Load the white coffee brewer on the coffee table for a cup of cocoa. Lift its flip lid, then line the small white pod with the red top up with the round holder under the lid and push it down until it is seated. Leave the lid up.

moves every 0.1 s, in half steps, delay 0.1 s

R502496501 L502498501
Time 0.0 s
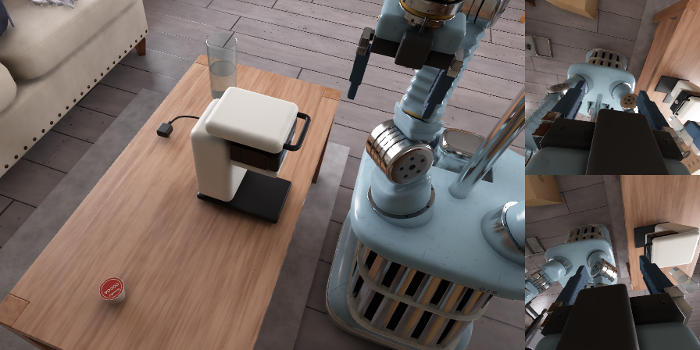C551 R549587353500600500406500534094e593569405 L602587319500600500406500534094e664570346

R503498503
R502504508502502501500
R505512517506504507500e508504519
R507522529509506510500e510508533
R506532542512506513500e510512547
R503540553515506516500e511516557
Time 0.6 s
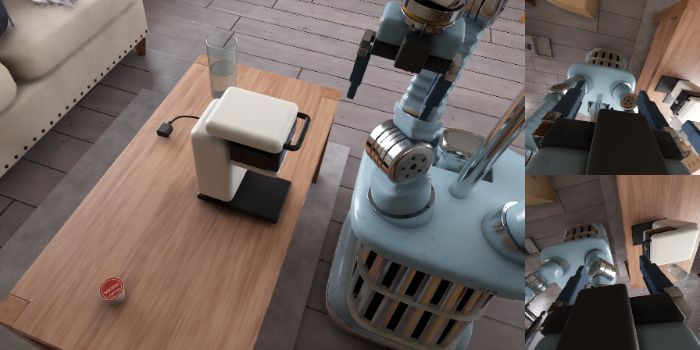C551 R550589355497600504407495536094e595570408 L602587319500600500406500534094e664570346

R501546560517506522500e508520569
R495554566516506527500e504526576
R487558569514504527500e495532583
R480560566513500530500e485536584
R476560559511496530500e474540583
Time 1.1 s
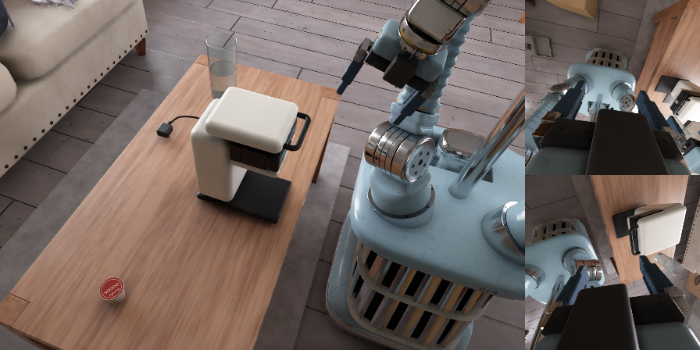C551 R549603371478596517412473539094e596576426 L602587319500600500406500534094e664570346

R473560550509494531500e468542576
R470558540506492527500e462542568
R471552529503492524500e461540557
R477542519502490520500e464534546
R483532511501492516500e470528534
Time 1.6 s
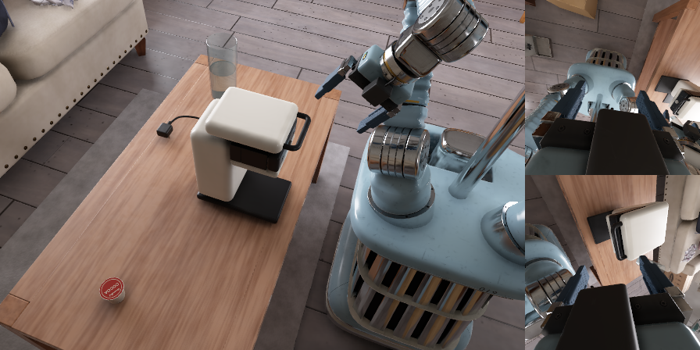C551 R541619382455587522420450532094e588586444 L602587319500600500406500534094e664570346

R487520506501494512500e477518521
R494510502500496506500
hold
hold
hold
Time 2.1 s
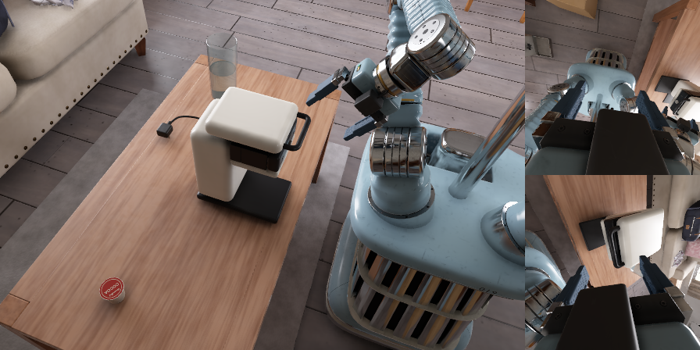C551 R538624384446582519423443528094e584590450 L602587319500600500406500534094e664570346

hold
R502496501
R502494501
hold
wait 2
R491512505500500500460
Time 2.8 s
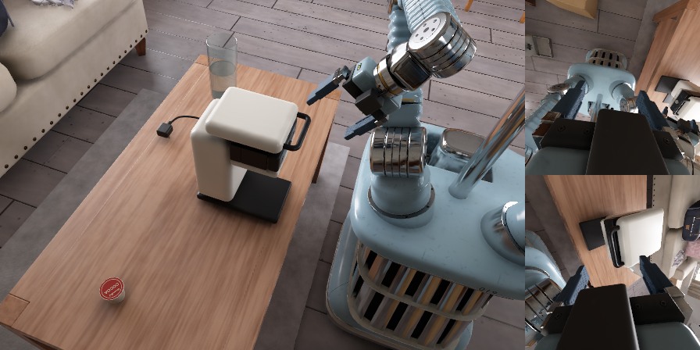C551 R538624384446582519423443528094e584590450 L602587319500600500406500534094e664570346

R479530508500500500460
R469542513500500500460
R467546514500500500460
R469544513501500502467
R474540510
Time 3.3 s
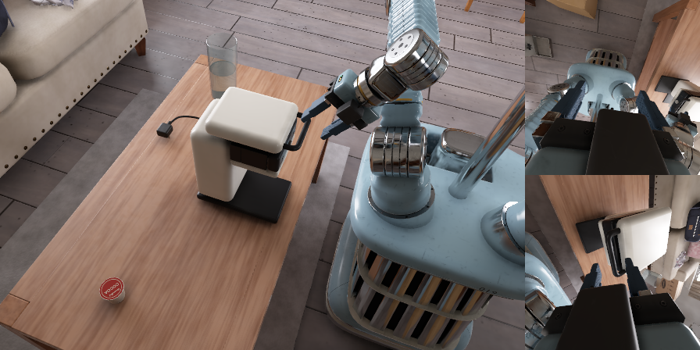C551 R531633386446582520423443528038e584592451 L602587319500600500406500534094e664570346

R479532508
R483524507
R491512505
hold
hold
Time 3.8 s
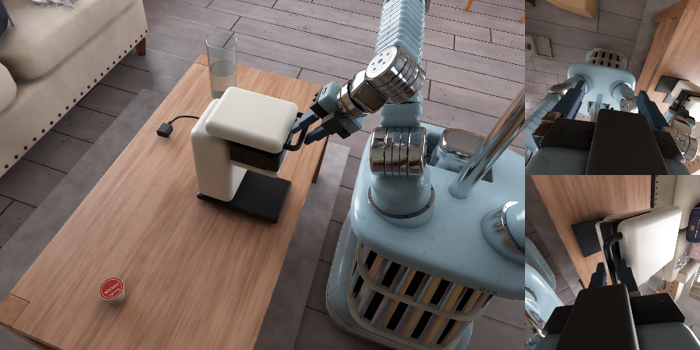C551 R527640388446582520423442528026e583593452 L602587319500600500406500534094e664570346

hold
R502498499500500500483
hold
hold
hold
R499486502499500498500
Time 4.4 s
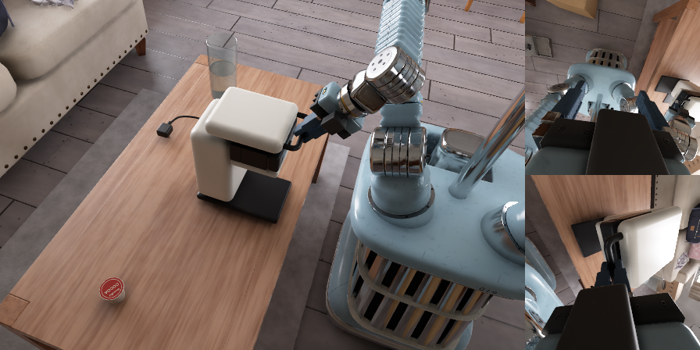C551 R527640388446582520423442527012e583593452 L602587319500600500406500534094e664570346

R495466504497500497500
R489444505496500495500
R481428508496500495500
R474422510498502494500e485490490
R468420512498502494500
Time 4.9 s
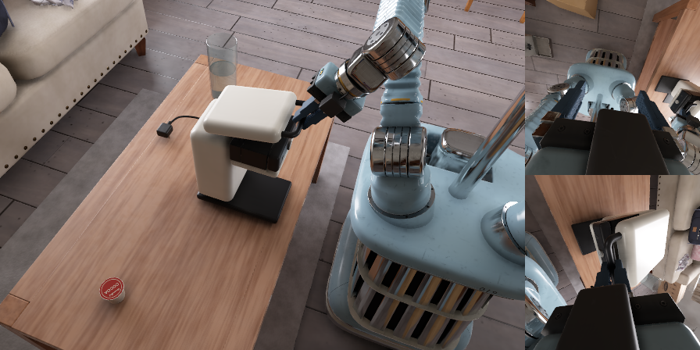C551 R525629389450585517420447528012e583593452 L602587319500600500406500534094e664570346

R462426513498502494500
R456430515496500495500
R451432517496500495500
R447436520498500494500
R444442521499502496500e494472466
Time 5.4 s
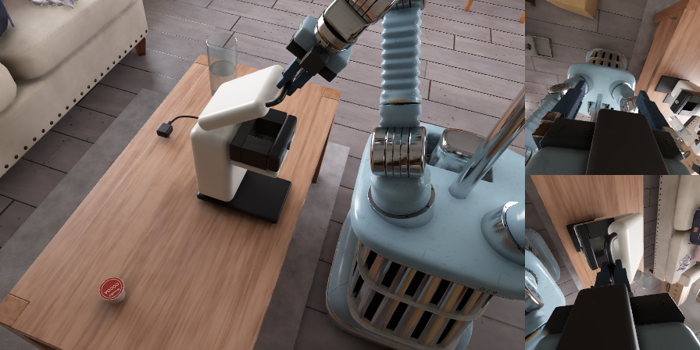C551 R515611393456589515416454530012e578589448 L602587319500600500406500534094e664570346

R440448522499502496500e496472464
R446456520497500497500
R456468515
R474480510500500500500
R488488503
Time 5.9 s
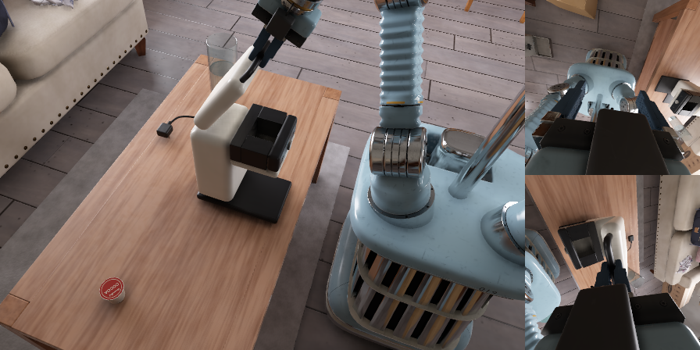C551 R502601397461591514414458531012e575584441 L602587319500600500406500534094e664570346

hold
hold
R502496499
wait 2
R502494499500500500540
R506490498500500500540
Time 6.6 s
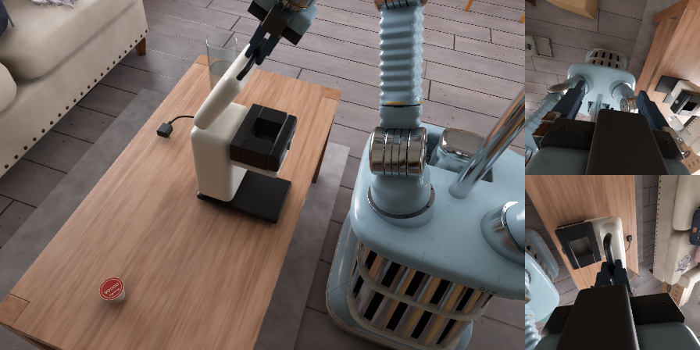C551 R501600397460591514415458531012e574583440 L602587319500600500406500534094e664570346

R513472496500500500540e509490489
R517458489498502501537e515480475
R504456463492514502500e503472453
R483468434487530504500e481468437
R459490412481542508500
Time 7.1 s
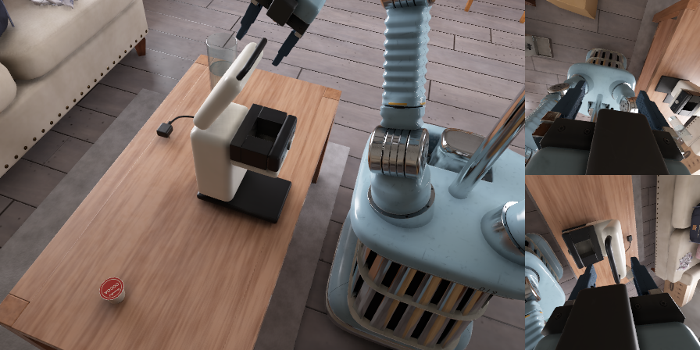C551 R502593392461591514417458537064e575580435 L602587319500600500406500534094e664570346

R446508403479548508500
R442518402478548509500
R440522403478548509500
R439528407478546509500 L502496501
R434538411478546509500
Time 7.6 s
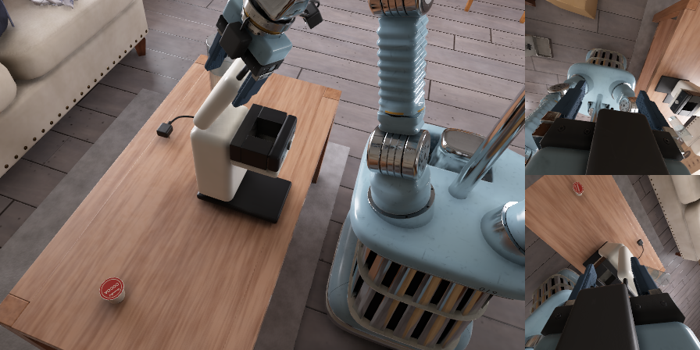C551 R488597368461591514443464574064e565573415 L602587319500600500406500534094e664570347

R433546420479542508500
R432554426479540508500
R432562432481538508500
R432568441483536507500
R430574446485532506500
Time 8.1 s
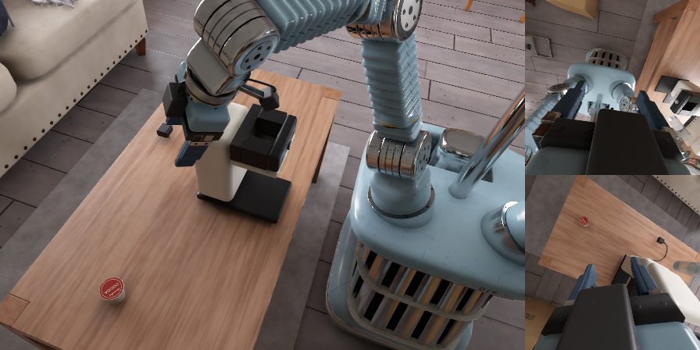C551 R471611349461591513475476594064e553574396 L602587319500600500406500534094e664570347

R430578452485530506500
R433582457485526506500
R435584463487524506500
R433588465487524506500
R433588470489522505500
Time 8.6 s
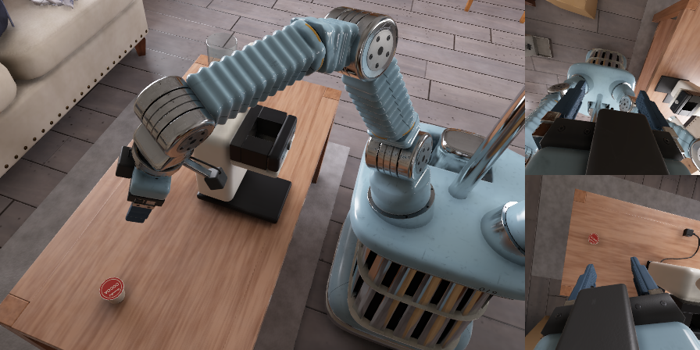C551 R453632337460591513500486599064e541580380 L602587319500600500406500534094e664570347

R435588469489522505500
R435588469489522505500
R437588471489522505500
R440588474489520505500
R446590478491516505500
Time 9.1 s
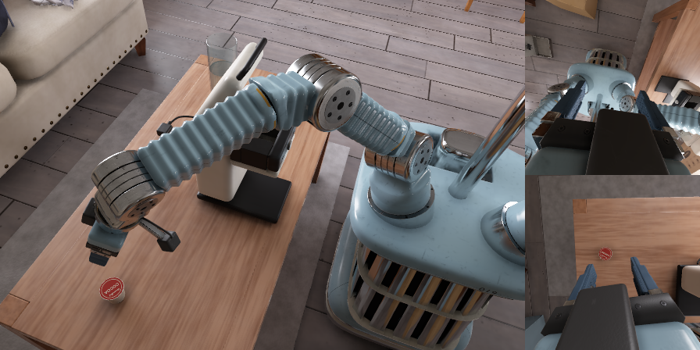C551 R436655329460591513520495598064e528594367 L602587319500600500406500534094e665570347

R454592480493514504500
R471590488495510504500
R486586494
R496568499
R500546500
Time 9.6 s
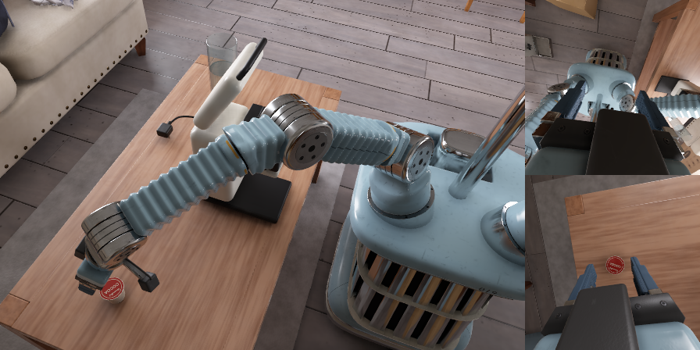C551 R428679326460591512529500596064e519608359 L602587319500600500406500534094e665570347

R502524501
hold
hold
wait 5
R501494502
hold
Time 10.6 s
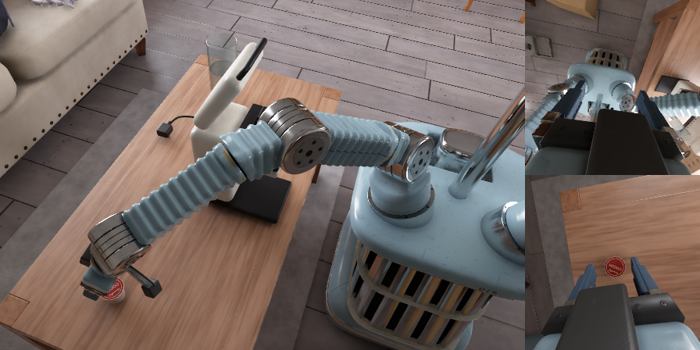C551 R428684326459591512529500596064e519610358 L602587319500600500406500534094e665570347

hold
hold
R502512501
R502532501
R501544502
R501544502
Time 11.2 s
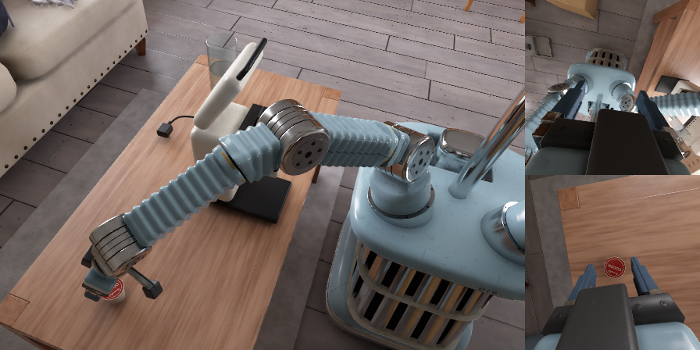C551 R428687326459591512529500596064e518611358 L602587319500600500406500534094e665570347

R501540502
R501532502499502498500
R501516502
R502504501500500500500
hold
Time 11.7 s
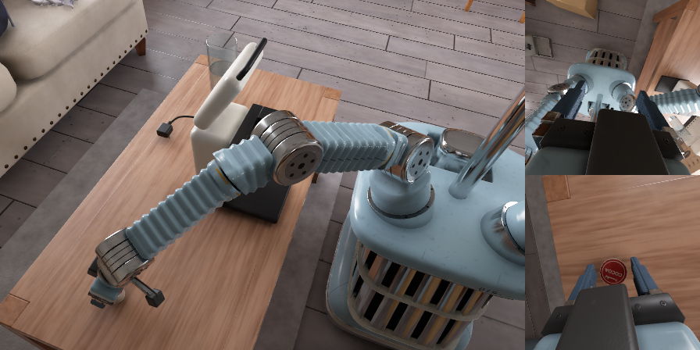C551 R427697326460591513530500595064e516615356 L602587319500600500406500534094e665570347

hold
hold
R502494501500500500494
hold
R502496499500500500494
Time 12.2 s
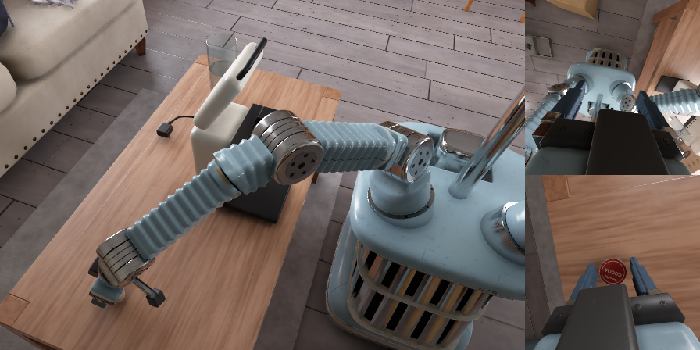C551 R428697326460591513530500596058e516615356 L602587319500600500406500534094e665570347

R502496499500500500494
R500496500500500500494
R501494502500500500494
R502496501500500500494
R502496501500500500494
